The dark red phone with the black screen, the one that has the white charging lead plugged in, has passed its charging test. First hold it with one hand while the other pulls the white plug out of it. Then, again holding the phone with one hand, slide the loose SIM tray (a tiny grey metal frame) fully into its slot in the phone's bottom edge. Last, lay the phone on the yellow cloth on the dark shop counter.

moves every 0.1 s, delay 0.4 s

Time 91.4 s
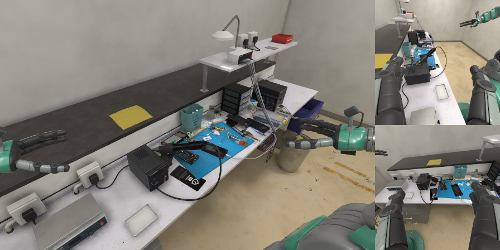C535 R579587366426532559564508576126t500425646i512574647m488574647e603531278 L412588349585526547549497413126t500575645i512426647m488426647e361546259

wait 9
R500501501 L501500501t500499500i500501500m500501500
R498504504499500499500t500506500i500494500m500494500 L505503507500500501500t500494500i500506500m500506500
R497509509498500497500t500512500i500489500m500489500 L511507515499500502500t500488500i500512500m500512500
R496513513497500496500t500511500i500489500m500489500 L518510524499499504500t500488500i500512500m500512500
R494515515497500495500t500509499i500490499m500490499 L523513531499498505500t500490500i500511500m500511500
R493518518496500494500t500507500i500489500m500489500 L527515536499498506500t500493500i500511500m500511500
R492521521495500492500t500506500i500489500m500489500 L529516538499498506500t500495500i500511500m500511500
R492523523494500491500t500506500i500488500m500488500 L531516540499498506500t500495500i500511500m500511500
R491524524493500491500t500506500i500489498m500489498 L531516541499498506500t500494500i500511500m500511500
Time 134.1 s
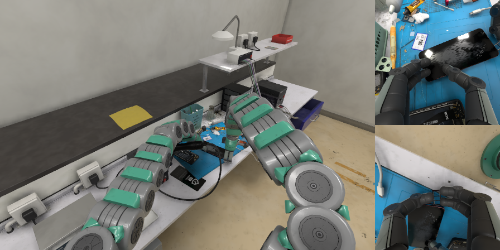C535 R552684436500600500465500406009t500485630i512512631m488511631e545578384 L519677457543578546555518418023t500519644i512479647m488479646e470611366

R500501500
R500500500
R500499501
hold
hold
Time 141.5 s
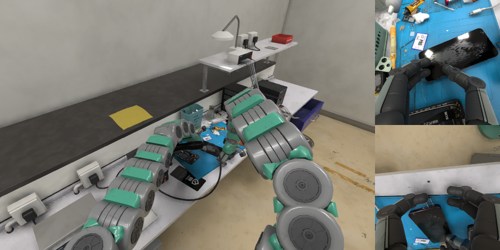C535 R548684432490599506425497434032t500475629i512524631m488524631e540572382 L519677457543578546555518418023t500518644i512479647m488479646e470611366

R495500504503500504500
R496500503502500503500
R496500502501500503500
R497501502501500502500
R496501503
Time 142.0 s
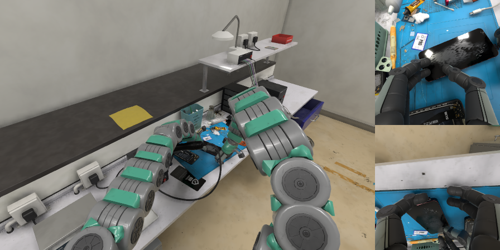C535 R544684434480597513425493434032t500475629i512524631m488524631e543571383 L519677457543578546555518418023t500518644i512479647m488479646e470611366

R495500504
R494500504t500501501 L500512499
R494500505
Re494504499
R495501504t500502501 L501512499
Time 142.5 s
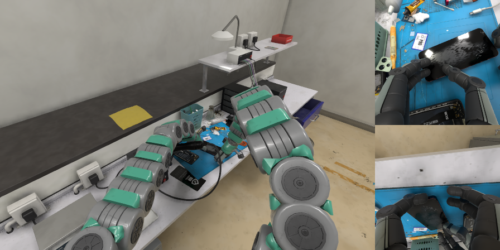C535 R543684435477596515425492434033t500474629i512524631m488524631e544571383 L519677457543578546555518418023t500518644i512479647m488478646e470611366

hold
hold
R504499497500500500500t500499501i500503500m500503500 L501512499
R512496492500503501500t500493502i500509501m500509501
R516489490498514506500t500487507i500511507m500511507
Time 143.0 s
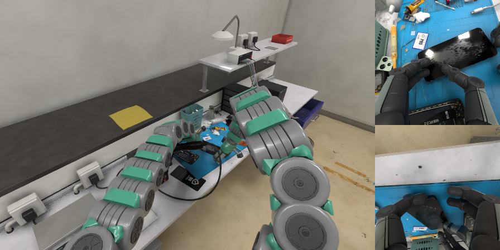C535 R542684436477596515425492434033t500474629i512524631m488524631e544571383 L518678457542578547555519419022t500517644i512479647m488477646e470610366

R514482492497526512500t500484513i500517515m500517515 L500510499
R510479496495533516500t500484513i500515513m500515513e525485489 L499501499
R506481497494534518500t500487508i500510507m500510507e524489490 L498488499
R503482501493533519500i500508502m500508502 L491469497499498501500
R500484503493531520500i500505501 L482454493499496501500
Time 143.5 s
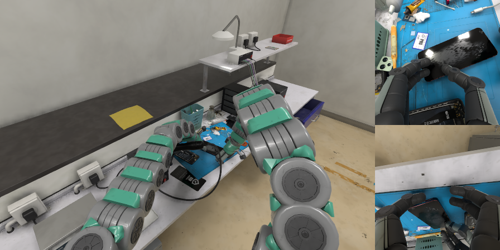C535 R547681432473595517417487445051t500465635i512534635m488534636e550567380 L519678457542578546555519418022t500517644i512479647m488477646e470610366

R499487506493527518500i500504501m500504501 L473455487498494501500t500501500
R498490507493523516500t500499500 L466465484496494501500t500501500
R498491507492522516500 L462470481496493502500
R498491509491523519500 L456468477496492502500
R496491512489525522500 L451464474495491502500
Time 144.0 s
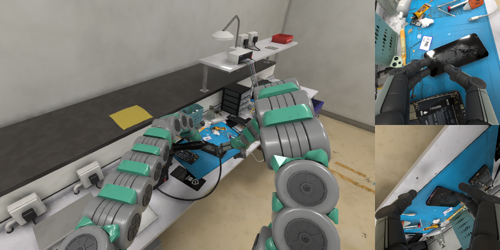C535 R548672432458587527409458496083t500449646i512549646m488549646e560563376 L515667455541579546557518420027t500522646i512479647m488478647e468599364

R496492515488526523500 L447462473495490502500
R495492515487526524500 L446462471495490503500
R495494515485525526500 L446464465495489503500
R493495515484524527500e517518505 L448468460495489503500
R492498514483522527500 L451474454495489503500
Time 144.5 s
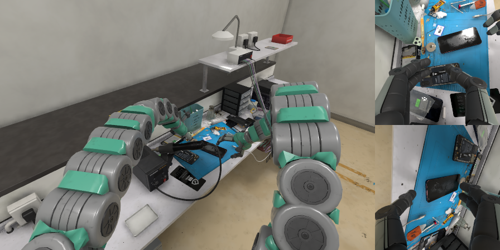C535 R547666437445576535435435539086t500448646i512551647m488551647e571564376 L494650445533582547567515427027t500523646i512479647m488479647e458571354

R492500512483521527500 L454476449496489503500
R491505511481520527500 L455478446496489503500
R489509510480519528500 L455480445496489503500
R487513509480517528500 L455480446496489503500
R487516508480515526500 L455479446496489503500
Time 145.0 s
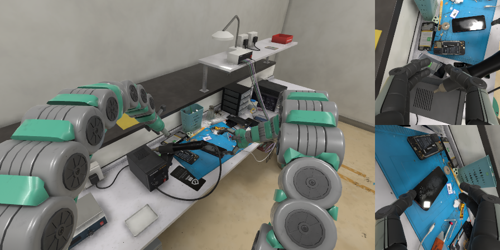C535 R543663446431556545498436577086t500448646i512551647m488551647e582574378 L464632423519586547580514442027t500523646i512479647m488479647e444542331

R487520508484511520500 L455479446496489502500
R487520508490507513500 L455481445497488503500
R490517506495503507500 L456479445497488503500
R493513504 L456479446497489503500
L455480445497489503500
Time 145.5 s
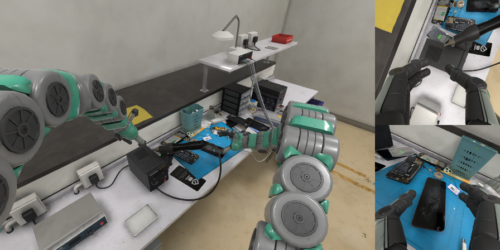C535 R537668450423539550543473586086t500448646i512551647m488551647e587587381 L443622398508589546589515456027t500523646i512479647m488479647e438529311

R499501500 L455479446498488503500
L455480446498488503500
L455480446498488503500
L455479446499488503500
L456479447499489503500
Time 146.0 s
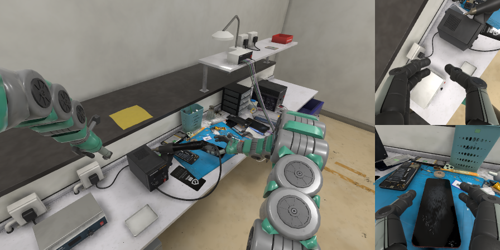C535 R533675453421534551551488585086t500448646i512551647m488551647e586597385 L420612370496590544595517474027t500523646i512479647m488479647e433517286

L458481449499490503500
L463484455499490502500
L471487465499492502500
L479490476499494502500
L488494488
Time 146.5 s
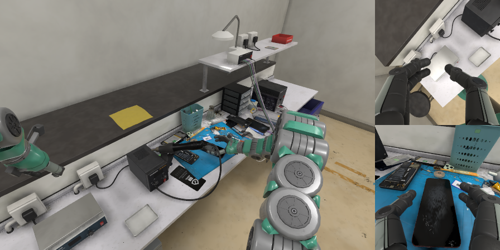C535 R533675453421534551551488585086t500448646i512551647m488551647e586597385 L397602342483589541597521493027t500523646i512479647m488479647e431511262

hold
hold
L500500500500500500500
L500500500
hold
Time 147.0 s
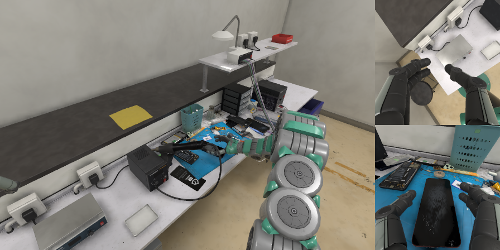C535 R533675453421534552551488585086t500448646i512551647m488551647e586596385 L383596326477589539597524505027t500523646i512479647m488479647e431509250

hold
hold
hold
L499499500
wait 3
R498504502500501500500
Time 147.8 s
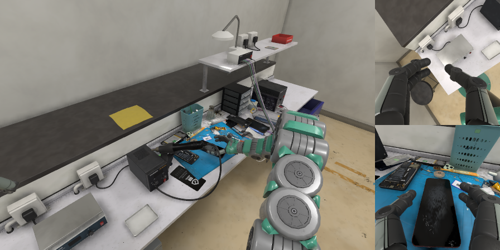C535 R533675453421534552551488585086t500448646i512551647m488551647e586596385 L383596326476589538597524505027t500523646i512479647m488479647e431509250

R497508503
R496511502
R497510502
R498508501
R500506501
R500504500
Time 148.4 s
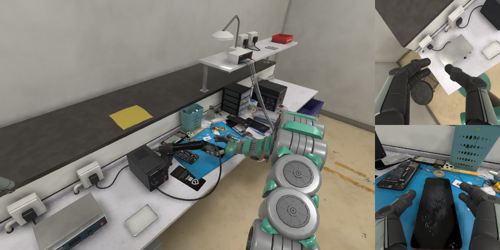C535 R532677454422534552551488585086t500448646i512551647m488551647e586599386 L383596326476589539597524505027t500523646i512479647m488479647e431508250

R500502500
hold
hold
Rt500501500m500482500
Rt500508500m500483500
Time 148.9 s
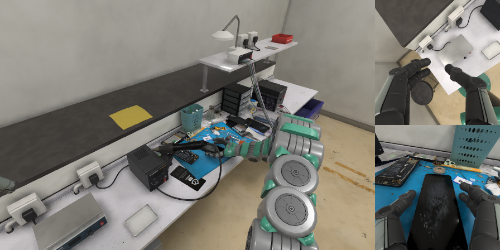C535 R531680454422534552551488585086t500448646i512551647m488551647e585601387 L383596326476589539597524505027t500523646i512479647m488479647e431508250

Rt500523500m500484500
Rm500484499
Rm500483498
Rt500514499m500479497
hold
hold
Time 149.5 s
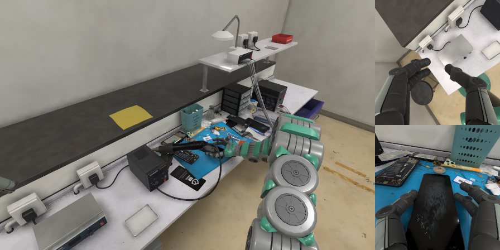C535 R531680454422534552551488585075t500454647i512551647m488542647e585601387 L383596326476589538597524505027t500523646i512479647m488479647e431508250

hold
R500491501
R500481501
R498469502500501500500
R497460503500502500500e489465493
R496455504
R496454504500502500500
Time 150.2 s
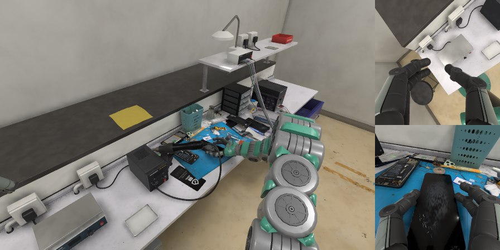C535 R531677455422534552551488585074t500456647i512551647m488542648e585598386 L383596326476589538597524505027t500523646i512479647m488479647e431508250

R495451505500502500500
R494452505500502500500
R492452506500502500500
R488454506500503500500
R481458507500503500500e475469491
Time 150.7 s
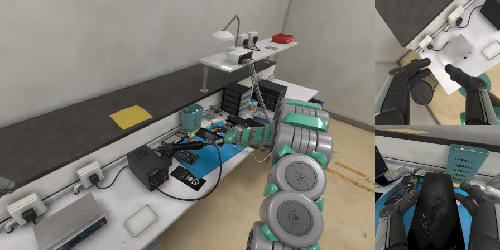C535 R530657456424534555554487583074t500456647i512551647m488542648e581583383 L383596326476589538597524505027t500523646i512479647m488479647e431508250

R473462508501503501500e470473493
R465472509500503501500
R459480509500503500500
R455490508500503500500
R453497507
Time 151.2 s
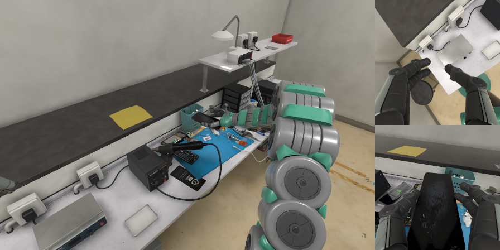C535 R522632460427534559559487580074t500456647i512551647m488542648e568562376 L383596326476589538597524505027t500523646i512479647m488479647e431508250

R453501508500502500500
R453502508500503500500
R453503508500503500500
R453504508500503500500e461504505
R453502508
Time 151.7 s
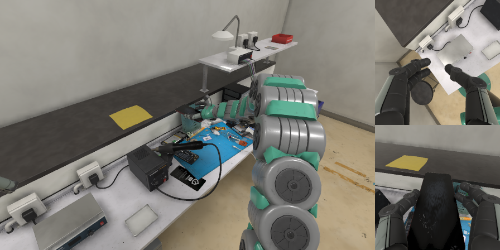C535 R499627465429534562562488578074t500456647i512551647m488542648e551558377 L383596326476589538597524505027t500523646i512479647m488479647e431508250

R452501507501502500500
R453502508501503500500
R453503507500503500500
R453502508500503500500
R453503508
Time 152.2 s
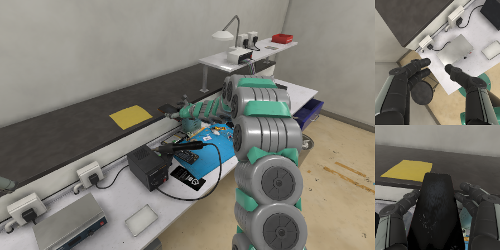C535 R477628469431534564565488575074t500456647i512551647m488542648e536560380 L383596326476589538597524505027t500523646i512479647m488479647e431508250

R453504508500502500500
R453505509500502500500
R454508509500502500500
R455509509501502500500
R457509509
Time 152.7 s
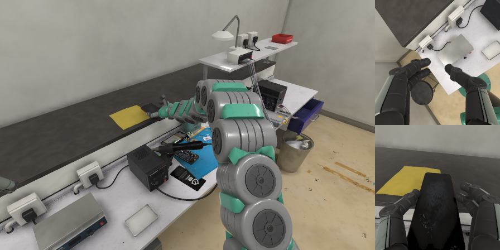C535 R453630474434534567568488573074t500456647i512551647m488543648e516563382 L383596326476589538597524505027t500523646i512479647m488479647e431508250

R462512508
R471510507
R478506506
R484505504
R488505503
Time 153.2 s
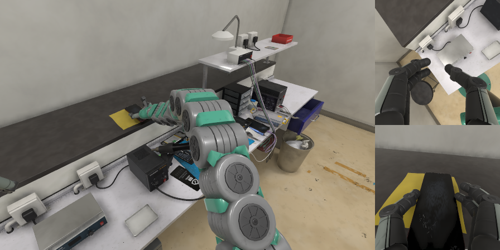C535 R430635478436535569569488571074t500456647i512551647m488542648e497571385 L383596326476589538597524505027t500523646i512479647m488479647e431508250

R493501502
hold
R500498500
hold
hold
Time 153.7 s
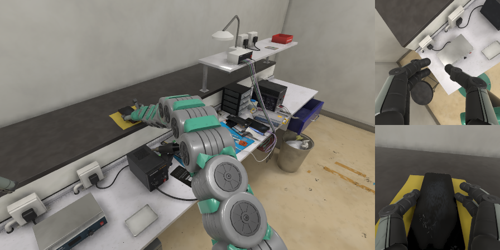C535 R420639481436534569569487571074t500456647i512551647m488542648e488577387 L383596326476589538597524505027t500523646i512479647m488479647e431508250

hold
hold
hold
R500502500
R500504500
R500505500
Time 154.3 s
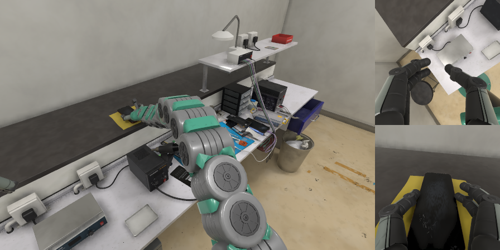C535 R420639481436534569570487571074t500456647i512551647m488542648e487578387 L383596326476589538597524505027t500523646i512479647m488479647e431508250

R500504500
R500503500
R500503500
R501504500
R500499500
R500499500
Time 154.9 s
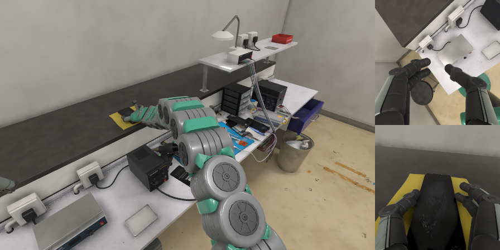C535 R419641481436534569570487571074t500456647i512551647m488543648e487579387 L383596326476589538597524505027t500523646i512479647m488479647e431508250

hold
hold
hold
hold
Rt500490498i500501500m500511499
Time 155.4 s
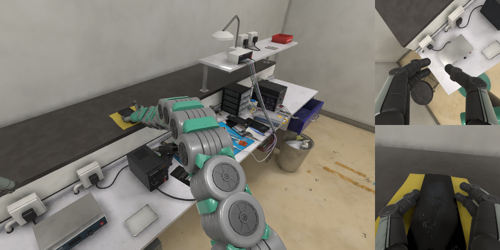C535 R420641481436534569570487571074t500456647i512551647m488543648e487579387 L383596326476589538597524505027t500523646i512479647m488479647e431508250

R500499501t500482497i500507500m500519498
R500498501t500476496i500509500m500525497
R501496500t500486499m500514499
R503490497t500497501m500503500
R506483493m500497501
R512474487t500504501
R517469482t500502500
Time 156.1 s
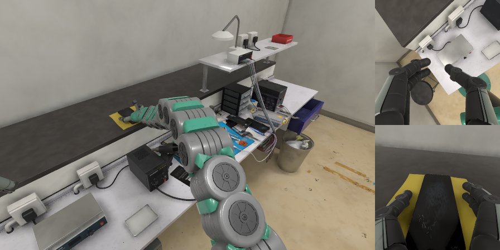C535 R420640481436534569570487571109t500435644i512559647m488564646e487579387 L383596326476589538597524505027t500523646i512479647m488479647e431508250

R521466478
R523466476
R524468474
R524468474
R523468474
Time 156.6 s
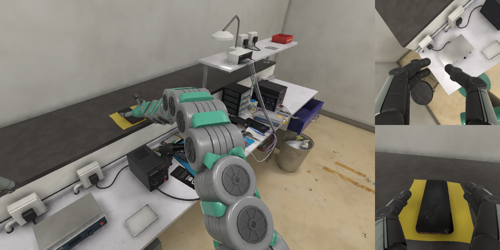C535 R426626474436533569570487570105t500438646i512560647m488561647e494565380 L383596326476589538597524505027t500523646i512479647m488479647e431508250

R524469475
R523467475
R522471475
R519475480
R514483486
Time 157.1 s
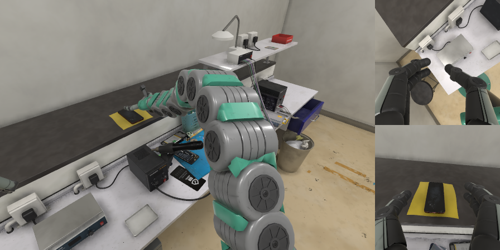C535 R439609461436533570570487570105t500438645i512560647m488561647e507548368 L383596326477589538597524505027t500523646i512479647m488479647e431508250

R507492492
hold
hold
hold
R500500500
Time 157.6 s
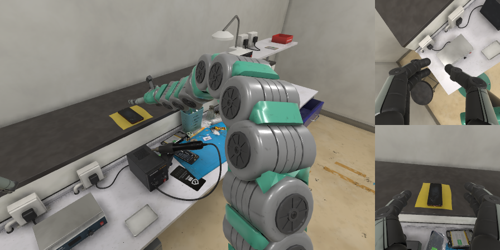C535 R447598452436534569570487571105t500438645i512560647m488561647e516538358 L383596326476589538597524505027t500523646i512479647m488479647e431508250

hold
hold
hold
hold
hold
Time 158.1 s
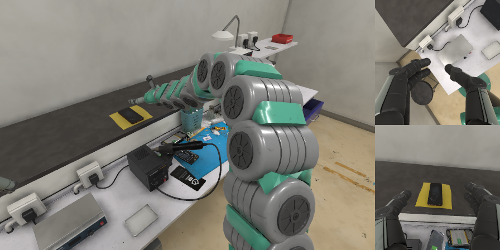C535 R447598452436534569570487571105t500438645i512560647m488561647e516538358 L383596326476589538597524505027t500523646i512479647m488479647e431508250

hold
hold
hold
